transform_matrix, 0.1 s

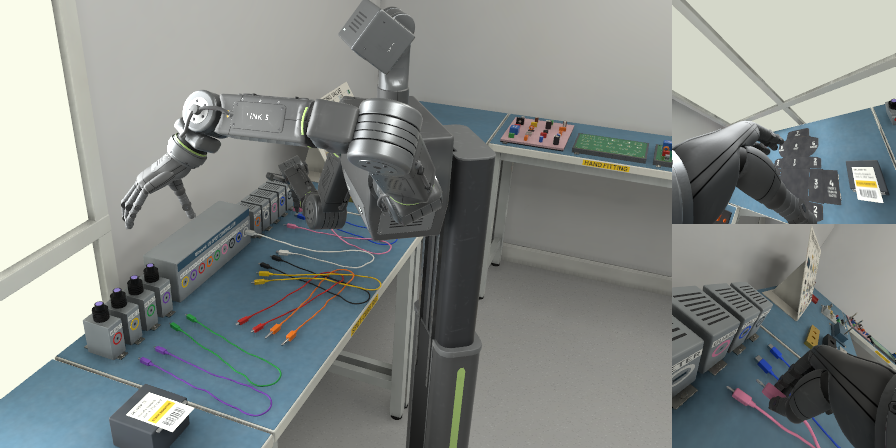R 141 -694 880, 7 -5 -100, -57 -82 0, 6, tips 13 28 104, 17 47 107, 5 47 105, -8 36 47, -18 35 43. L 518 234 1348, 0 0 -100, -100 0 0, 81, tips 13 10 103, 18 -89 104, 3 -90 105, -11 -90 102, -24 -88 86. Base. Camera 452 1346 1896, -18 -87 -46, -98 20 1
right matrix: 0.817 -0.572 0.074 0.141 -0.569 -0.820 -0.051 -0.694 0.090 0.000 -0.996 0.880; gripper: 0.006; thumb: 0.013 0.028 0.104; index: 0.017 0.047 0.107; middle: 0.005 0.047 0.105; ring: -0.008 0.036 0.047; little: -0.018 0.035 0.043
left matrix: 0.001 -1.000 -0.001 0.518 -1.000 -0.001 0.000 0.234 0.000 0.001 -1.000 1.348; gripper: 0.081; thumb: 0.013 0.010 0.103; index: 0.018 -0.089 0.104; middle: 0.003 -0.090 0.105; ring: -0.011 -0.090 0.102; little: -0.024 -0.088 0.086
base: 0.000 0.000 0.000

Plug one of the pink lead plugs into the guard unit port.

right matrix: 0.811 -0.581 0.071 0.127 -0.578 -0.814 -0.053 -0.702 0.088 0.002 -0.996 0.876; gripper: 0.000; thumb: 0.015 0.050 0.095; index: 0.016 0.030 0.100; middle: 0.004 0.038 0.101; little: -0.018 0.034 0.043
left matrix: 0.001 -1.000 -0.002 0.518 -1.000 -0.001 0.002 0.234 -0.002 0.002 -1.000 1.348
